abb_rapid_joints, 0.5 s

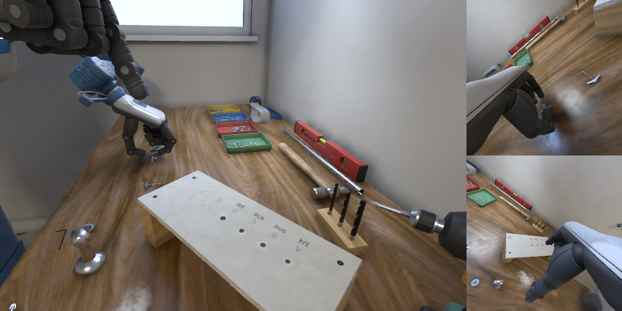R joints -15 67 38 133 69 -88 26, 520 -512 315, 0 0 -100, 100 0 0, 97, tips 21 -16 175, 22 143 178, 9 62 106, -14 57 94, -30 55 85. L joints 50 19 -86 119 15 -100 89, 538 -81 20, 0 0 -100, -100 0 0, 19, tips 24 -38 154, 24 -95 156, 9 -62 106, -14 -57 94, -30 -55 85. Torso joints 373. Camera 640 -797 361, 20 87 -45, 98 -22 1
T_ROB_R: MoveAbsJ [-14.9,66.7,38.1,132.6,68.7,-88.0,26.2], vmax, fine, tool0;
T_ROB_R: g_MoveTo 96.9;
T_ROB_R: Set_thumb [21.4,-15.7,175.2];
T_ROB_R: Set_index [21.9,143.2,177.9];
T_ROB_R: Set_middle [8.5,61.7,105.6];
T_ROB_R: Set_ring [-14.2,57.4,94.2];
T_ROB_R: Set_little [-30.4,55.2,84.6];
T_ROB_L: MoveAbsJ [50.4,19.2,-86.2,118.6,14.8,-99.7,89.2], vmax, fine, tool0;
T_ROB_L: g_MoveTo 19.2;
T_ROB_L: Set_thumb [23.8,-37.8,154.4];
T_ROB_L: Set_index [24.3,-95.0,156.3];
T_ROB_L: Set_middle [8.7,-61.7,105.7];
T_ROB_L: Set_ring [-13.8,-57.1,93.9];
T_ROB_L: Set_little [-29.9,-55.1,84.6];
Set_torso [372.8];

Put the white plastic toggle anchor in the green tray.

T_ROB_R: g_MoveTo 97.1;
T_ROB_R: Set_thumb [21.2,-15.5,175.3];
T_ROB_R: Set_index [21.8,148.4,175.9];
T_ROB_R: Set_middle [8.5,61.2,106.3];
T_ROB_R: Set_ring [-14.2,57.5,94.2];
T_ROB_R: Set_little [-30.0,55.3,85.0];
T_ROB_L: MoveAbsJ [49.8,19.8,-86.6,118.4,14.0,-98.8,89.3], vmax, fine, tool0;
T_ROB_L: g_MoveTo 18.9;
T_ROB_L: Set_thumb [23.9,-37.7,154.3];
T_ROB_L: Set_index [24.2,-95.1,156.4];
T_ROB_L: Set_middle [8.6,-61.7,105.9];
T_ROB_L: Set_ring [-14.7,-56.7,94.0];
T_ROB_L: Set_little [-29.9,-55.3,84.3];
